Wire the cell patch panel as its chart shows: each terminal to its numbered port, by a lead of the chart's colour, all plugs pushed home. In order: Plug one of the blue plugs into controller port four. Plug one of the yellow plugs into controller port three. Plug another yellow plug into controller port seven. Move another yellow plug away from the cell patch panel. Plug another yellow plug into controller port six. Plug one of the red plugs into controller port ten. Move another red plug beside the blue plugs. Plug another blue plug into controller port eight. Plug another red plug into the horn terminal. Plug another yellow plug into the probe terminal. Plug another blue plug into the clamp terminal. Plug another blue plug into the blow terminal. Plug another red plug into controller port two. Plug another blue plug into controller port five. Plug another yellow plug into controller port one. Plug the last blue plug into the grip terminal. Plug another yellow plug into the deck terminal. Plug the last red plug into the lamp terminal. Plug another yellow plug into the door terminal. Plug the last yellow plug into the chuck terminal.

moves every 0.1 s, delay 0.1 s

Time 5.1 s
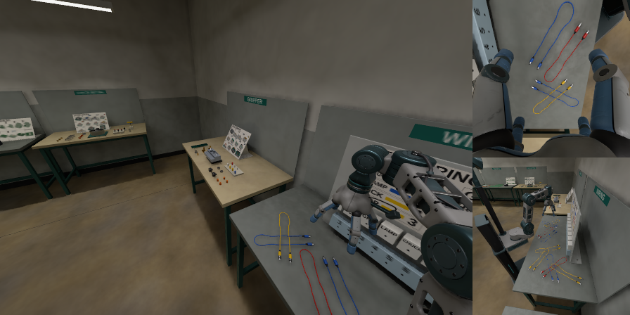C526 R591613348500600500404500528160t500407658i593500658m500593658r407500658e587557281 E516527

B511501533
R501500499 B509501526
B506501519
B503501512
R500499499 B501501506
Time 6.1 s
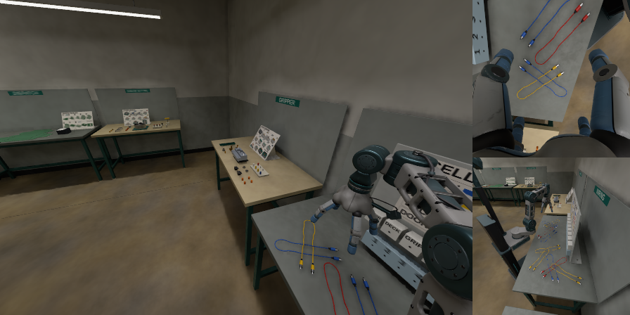C526 R592613348500600500404500528160t500407658i593500658m500593658r407500658e587557282 E516527

R499500501 B507501562
B507501568
B507501572
B508502574
R500500500 B508502574
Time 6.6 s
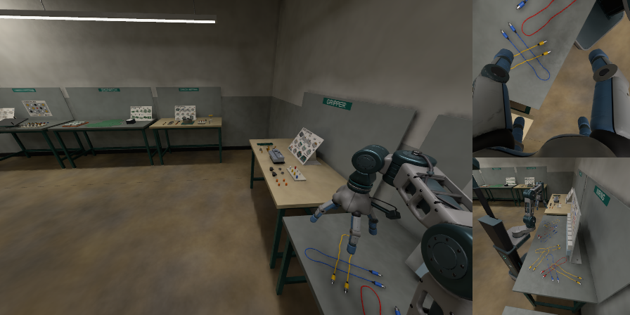C526 R591613348500600500404500528160t500407658i593500658m500593658r407500658e587557281 E516527

B507502571
B507502566
B506501560
B505501550
B504501541
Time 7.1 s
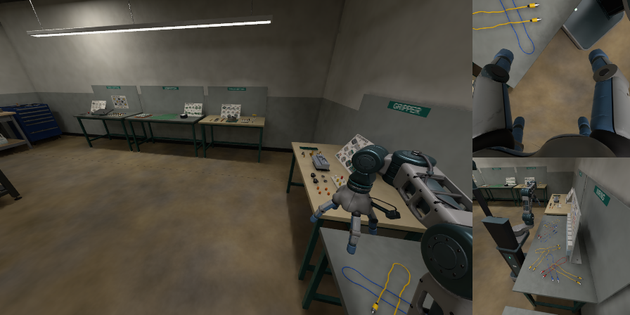C526 R591613348500600500404500528160t500407658i593500658m500593658r407500658e587557282 E516527

B503501530
R501500500 B501501518
R502500499
hold
hold
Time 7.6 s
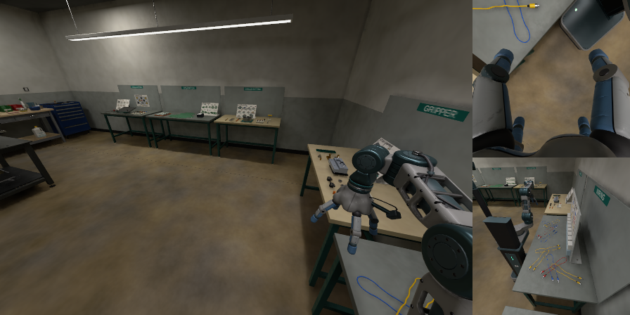C526 R592613348500600500404500528160t500407658i593500658m500593658r407500658e586557283 E516527

hold
B500500500 E496501
E481505
E457511
E427518
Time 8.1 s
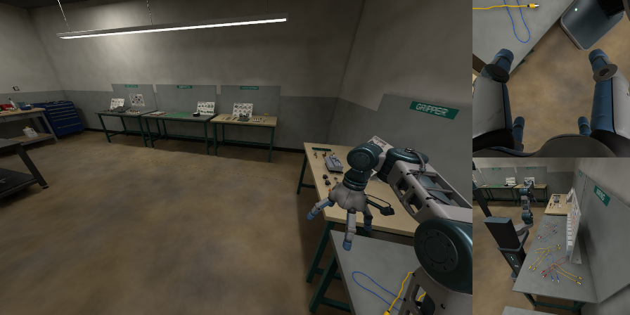C527 R587613352500600500403500524160t500407658i593500658m500593658r407500658e584557287 E513527

E398526
E373532
E354537
E341540
E336541
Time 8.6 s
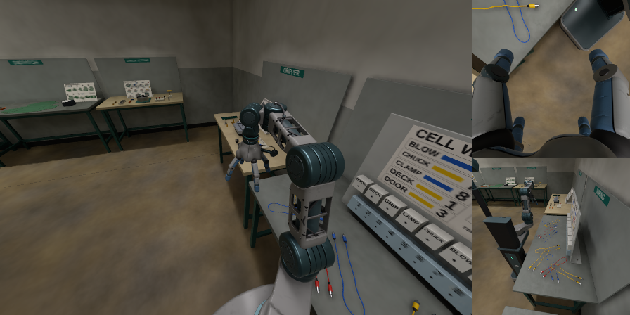C536 R498610383500600500407500463160t500407658i593500658m500593658r407500658e534553328 E478536

E338541
E348538
E365534
E389528
E418521
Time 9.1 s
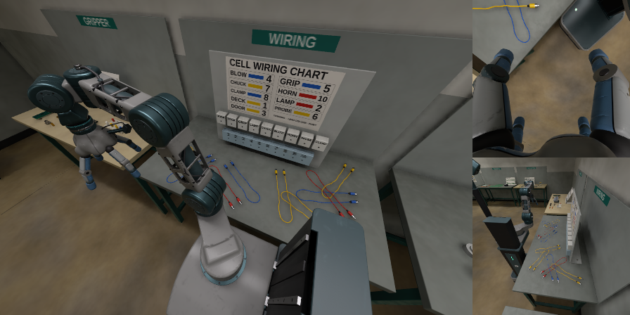C548 R384606335500600500465500406160t500407658i593500658m500593658r407500658e449549325 E430548

E450513
hold
hold
hold
hold
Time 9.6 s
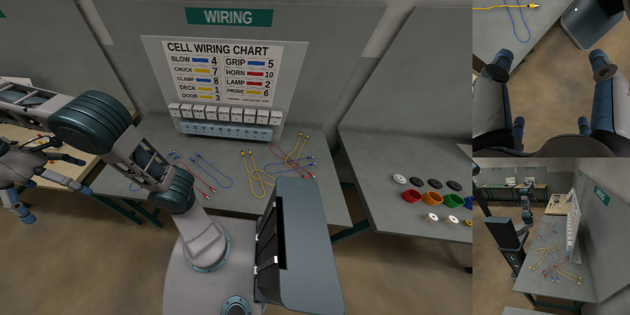C551 R363605308500600500487500401160t500407658i593500658m500593658r407500658e429548312 E417552

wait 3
R500500501500501500500
R500501505499505500500
R500503510499510500500
R500505516498516500500
R501507522497522500500
R501508527495528500500
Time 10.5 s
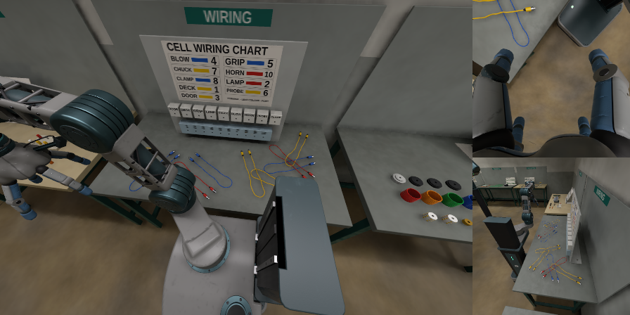C551 R363606311500600498474498403160t500407658i593500658m500593658r407500658e429548314 E417552

R503509533495534499500
R504511538495539499500
R508513543494544499500
R512513549494549499500e509499509
R516514551493553499500e510498506
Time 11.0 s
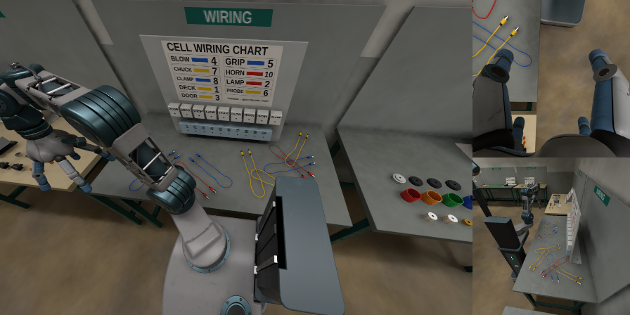C551 R365612329497599489421491439160t500407658i593500658m500593658r407500658e432548318 E417552

R520515553493556499500e511499505
R527516556493559500500e513499505
R533516557492561500500e514499504
R538517555492562500500e514498503
R544517552492563499500e514498502
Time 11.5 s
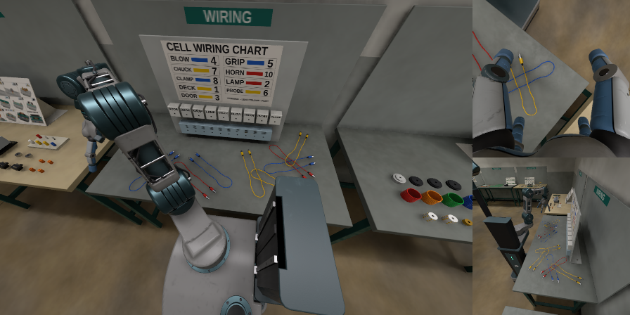C551 R377620357484597484408491538160t500407658i593500658m500593658r407500658e437547321 E417552

R550518549491563500500e514499500
R555518545491562501500e513499498
R559518539492561501500e512499496
R561517532492559501500e511499495
R561516525492556502500e509499494
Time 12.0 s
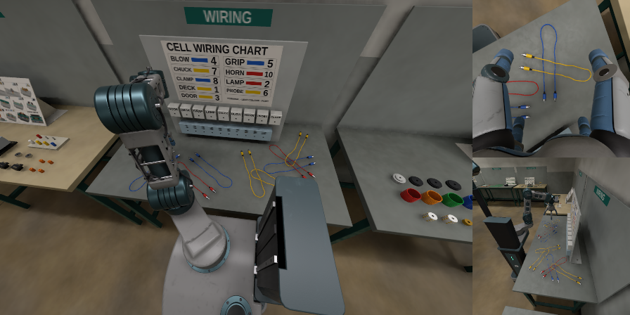C551 R403629382470595495496504600160t500407658i593500658m500593658r407500658e444547322 E417552

R560515519493553502500e508499494
R557515513494549502500e507499493
R554514507494544502500e505499494
R549512503495539502500
R542510500496534502500
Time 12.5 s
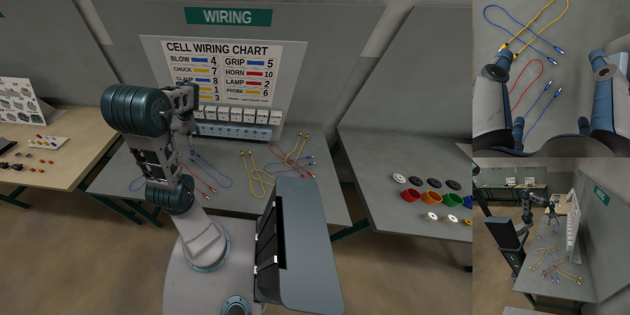C551 R433638391468594512577518561160t500407658i593500658m500593658r407500658e449547320 E417552

R535509498497529502500
R528507497497523502500
R521505497498517501500
R513503498499511500500
R506501498
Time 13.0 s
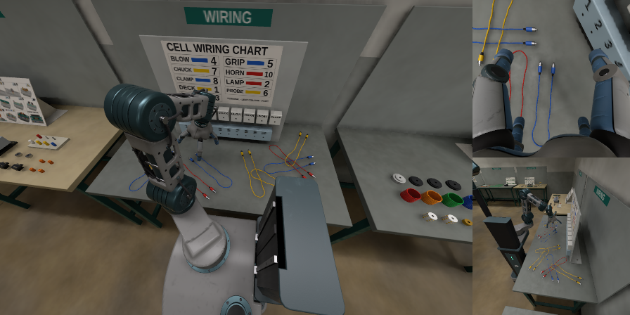C551 R451642391473594521596524516160t500407658i593500658m500593658r407500658e451546318 E417552

hold
R500500500
hold
hold
R500508499500501500500t500507500i493500500m500493500r507500500
R501517497t500512500i488500500m500488500r512500500
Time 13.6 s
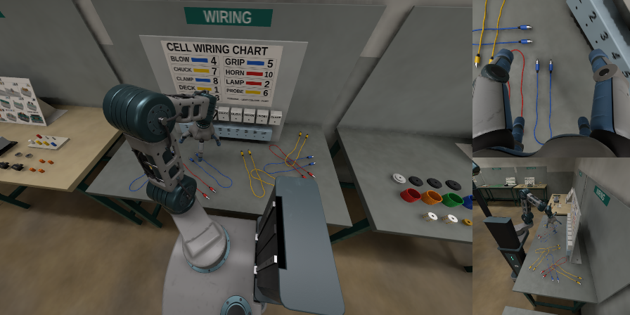C551 R453643390474594522596524512160t500407658i593500658m500593658r407500658e451546317 E417552

R502526496499501500500t500511500i489500500m500489500r511500500
R502532496t500511499i489500499m500489499r511500499
R502534496500501500500t500511500i489500500m500489500r511500500
R501530497t500511500i489500500m500489500r511500500
R501523498t500512500i488500500m500488500r512500500
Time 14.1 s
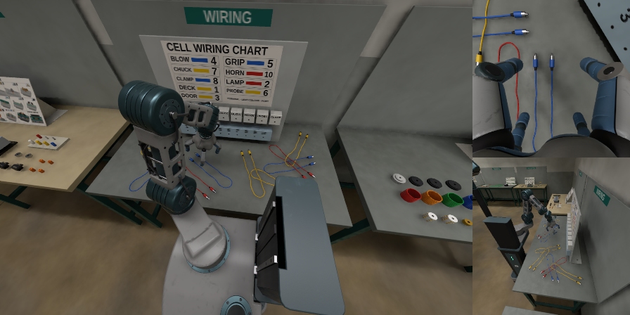C551 R453658388474594522596525510129t500427658i575500658m500575658r425500658e454548324 E417552

R500516499t500511500i489500500m500489500r511500500
R500508500t500512500i489500500m500489500r511500500
Rt500512500i489500500m500489500r511500500
Rt500512500i489500500m500489500r511500500
Rt500512500i488500500m500488500r512500500
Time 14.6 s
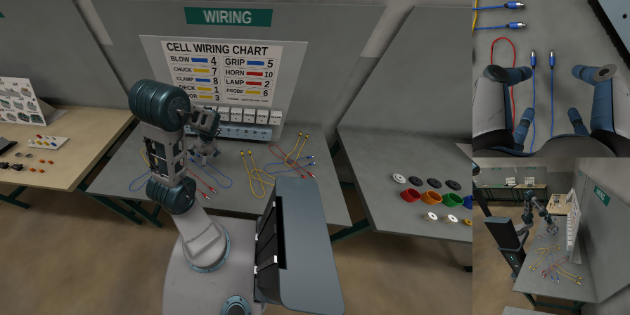C551 R454663388474594522596524510093t500446658i558500658m500558658r442500658e456549328 E417552

Rt500512500i488500500m500488500r512500500
Rt500512500i488500500m500488500r512500500
Rt500513500i487500500m500487500r513500500
R498500502501501501500t500513500i487500500m500487500r513500500
R494501505503501503500t500512500i487500500m500487500r513500500
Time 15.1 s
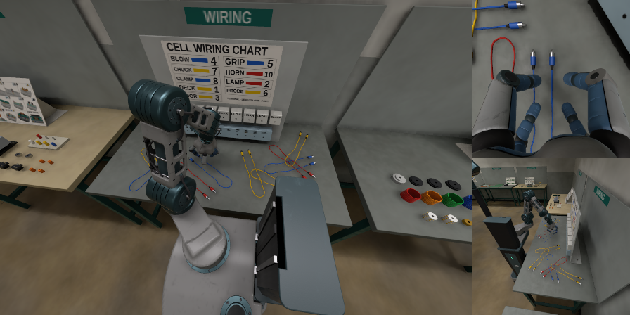C551 R453663388474594522596524510055t500466658i540500658m500540658r460500658e456549328 E417552

R489504509505500506500t500506500i487500500m500487500r513500500
R485506514507500508500t500503498i495500498m500495498r505500498
R482507517509501510500t500513494i482500492m500482492r518500492
R481508517509501510500t500503499i495500498m500495498r505500498
R483509515508500509500t500509496i483500493m500483493r517500493e510514517
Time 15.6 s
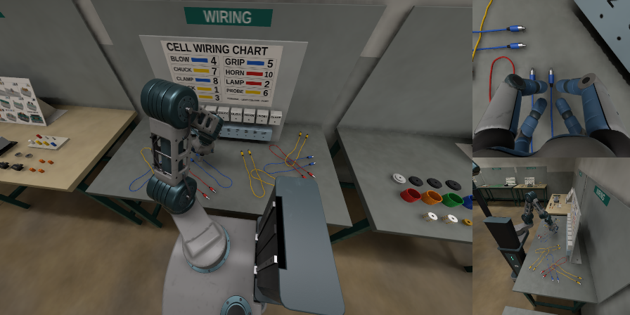C551 R446666395463587533593535512021t500481654i521500654m500521654r479500654e459551333 E417552

R488510512507500507500t500515492i475500486m500475486r525500486e510512515
R491509507505500505500t500518490i473500483m500473483r527500483
Rt500488506i514500507m500514507r486500507
R499501501501500501500
Ri514500507r486500507
